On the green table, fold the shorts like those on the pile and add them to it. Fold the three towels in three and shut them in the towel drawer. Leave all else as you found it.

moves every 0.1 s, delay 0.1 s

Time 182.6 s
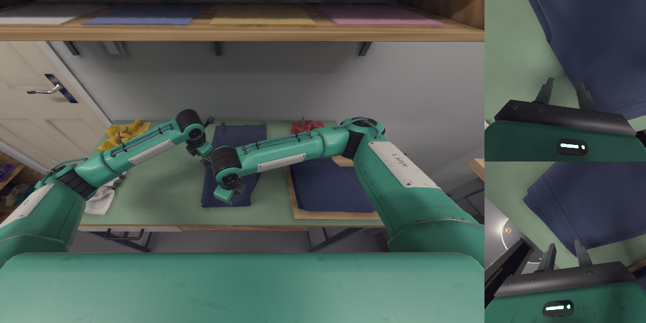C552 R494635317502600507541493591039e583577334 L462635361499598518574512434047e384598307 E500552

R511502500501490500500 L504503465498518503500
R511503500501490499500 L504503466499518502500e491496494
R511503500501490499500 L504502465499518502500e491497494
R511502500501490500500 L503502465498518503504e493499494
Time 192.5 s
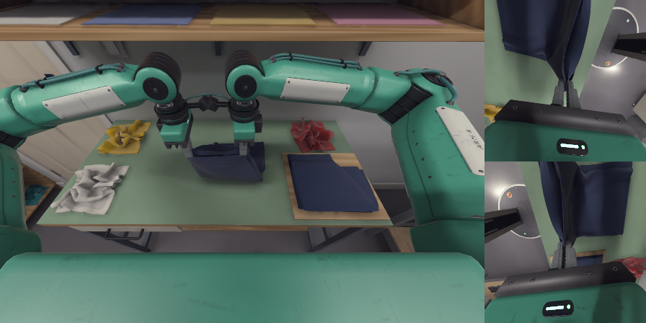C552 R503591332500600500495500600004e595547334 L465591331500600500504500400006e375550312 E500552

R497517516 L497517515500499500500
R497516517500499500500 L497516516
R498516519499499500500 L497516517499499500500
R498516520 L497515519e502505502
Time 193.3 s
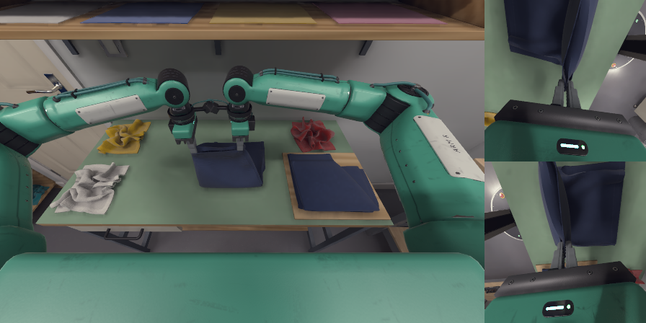C552 R501605350500600497494503600004e592555335 L462605347500600497506497400007e375556313 E500552

R498516526499500500500 L498517526499499500500
R499517527 L498517527
R499518529499500500500 L498518529499500500500
R499518531498500500500 L499518530499500500500
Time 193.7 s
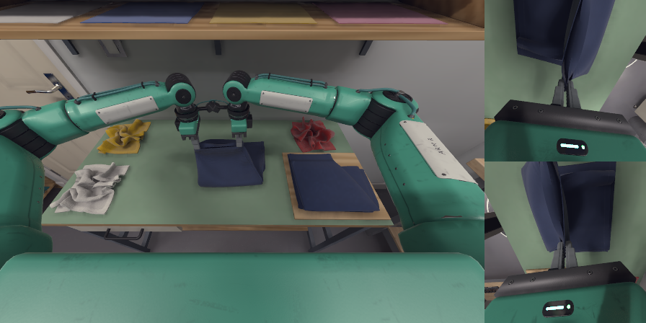C552 R500613361500600495494505600004e589559335 L461613359501600495507495400006e379560315 E500552

R499519532 L498518531499500500500
R499519531499500500500e483507502 L498518532499500500500
R499518529499500500500 L498519530499500500500
R499518527499500500500 L499519527499500500500
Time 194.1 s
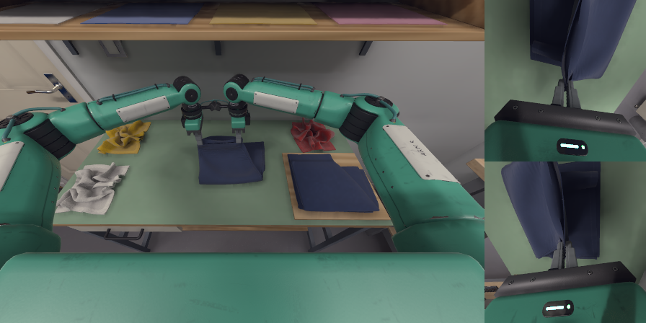C552 R499622375500600492494508599004e582564336 L460622373501600492507492401007e385565319 E500552

R499519526 L499519525
R499519524500500500500 L499518524500500501500
R500519522 L499518522
R500518521500500500500 L500518521500500500500
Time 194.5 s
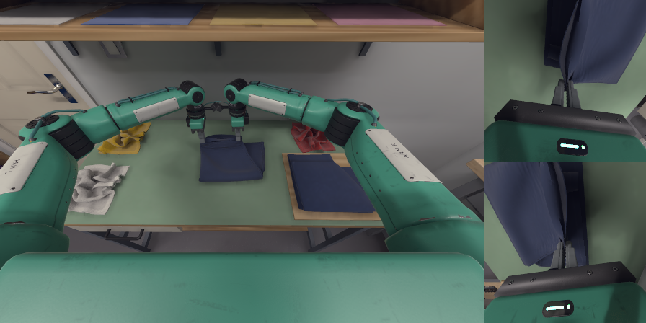C552 R498631386501600490494510599004e574568337 L459631384501600490507490401007e392569323 E500552

R500518520 L499519520
R499519518500500500500 L499519519500500500500e519507508
R500519517 L499519517e519506508
R500517516500500500500 L499517515
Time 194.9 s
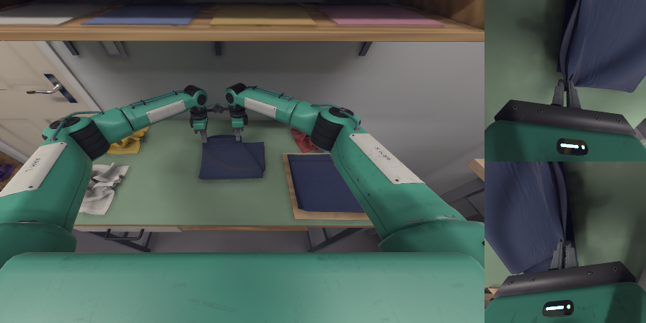C552 R497639395500599489494511599004e565572336 L459639393501599490507489401007e398572326 E500552

R500510509 L500510509
hold
hold
hold
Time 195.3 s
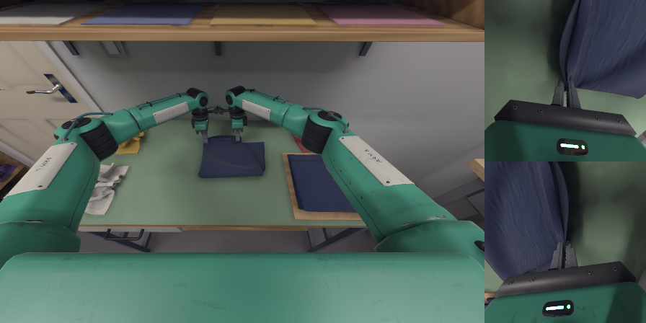C552 R497643399500599489494511599004e559574335 L458643396501599490507490401007e403574327 E500552

hold
R501500499
R501500500 L500500500
R501501503 L500502503
R500503506500500500510 L500504506500500500505
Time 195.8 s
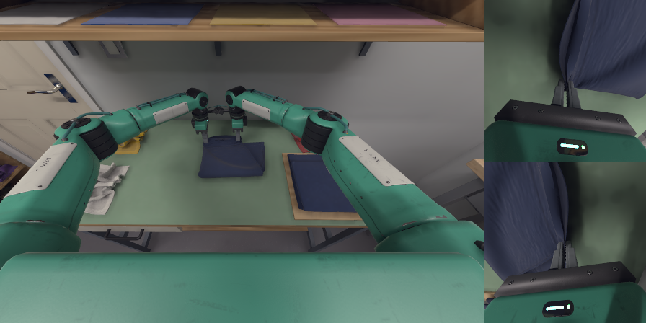C552 R497643399500599490494510599004e559574336 L458643396501599490507490401007e402574327 E500552

R500504506501500500504 L500503506
R501502503502500500503 L499502504501500501508
R501500501 L500500502502500501500
R501500500502500500508 L501499500502500500507
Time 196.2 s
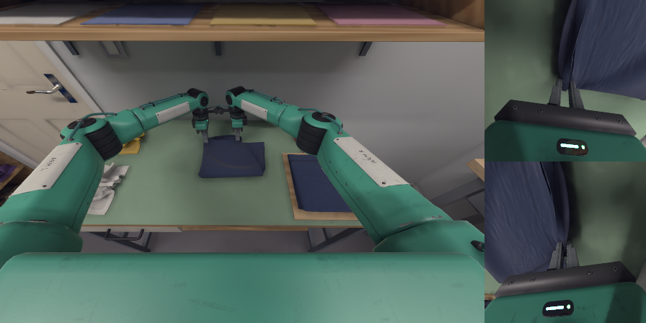C552 R497645401500600490494510599014e556574335 L458645399501599490507490401015e405575328 E500552

L501499500502500500500
R501499501502500500500 L500500502502500500500
R501499504503500500500 L500499505503500500500
R500499507504500500500 L500499507504500500500
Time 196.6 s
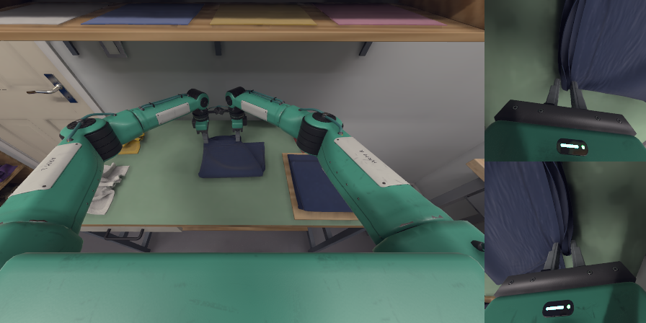C552 R497645402500600493494507600022e556574335 L458645400501600493507493400022e405575328 E500552

R500499510505500501500 L500498510505500501500
R501498512505500501500 L500498512505500501500
R501498512505500500500 L501499513505500500500
R500499512505500500500 L501499513505500500500
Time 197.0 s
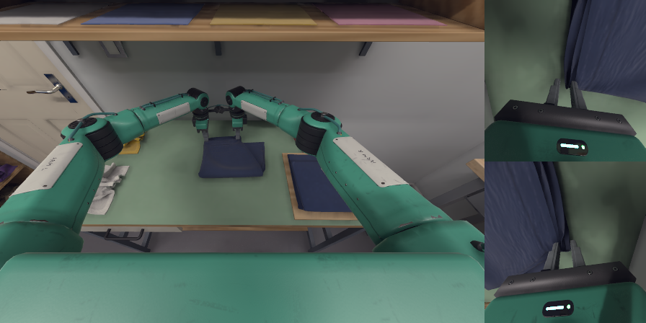C552 R497645407500600499494501600022e554574335 L457645404500600499507499400022e405574328 E500552

R500499510505499500500 L500499510505500500500
R501497507505500501505 L500497507505500501506
R501489502504500501500e504493502 L501489503504500501500
R503479498503500500509 L502479499503500500506
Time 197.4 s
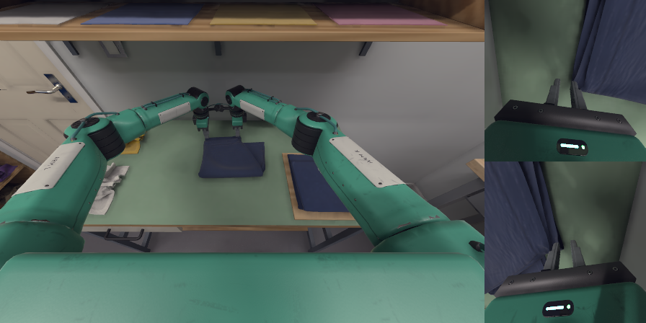C552 R496645412499600506493494600024e552574335 L457645409500600506507506400028e407575328 E500552

R503467496503500500500 L502467496503500500500e493483501
R502462494 L502462495
R503474495501500500500 L501473496501500500500
R502490497
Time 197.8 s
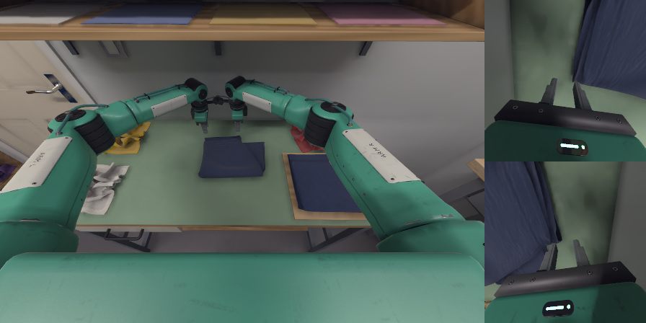C552 R497633411499600510493490599033e560567337 L458633409499599510507510401034e402568328 E500552

hold
L501499500
hold
hold
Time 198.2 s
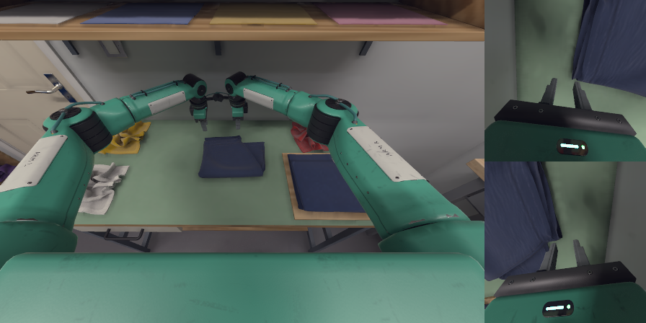C552 R497631411499599510494490599033e561566337 L458631408500599510507510401034e402567328 E500552

L501498498
R501498498 L501498498
hold
hold
hold
